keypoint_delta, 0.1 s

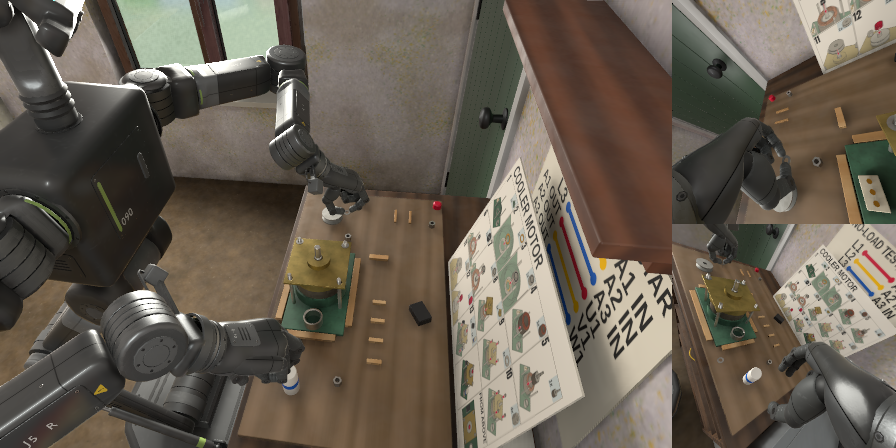R -123 580 295, 0 100 0, 89 0 45, 47, tips 15 16 124, 23 78 125, 6 78 125, -10 40 66, -21 39 60. L 3 683 726, 0 100 0, -96 0 -29, 2, tips 18 -34 106, 18 -58 108, 7 -44 67, -10 -42 60, -21 -40 54. Base. Camera 744, -2 70 71, 100 3 0

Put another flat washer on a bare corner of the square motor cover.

R500500500496500498504500502t500500500i501501500m500499499r500500500l500500500 L497460463504499503496499499t500498499i500502499m500500500r500500500l500500500 B500500500
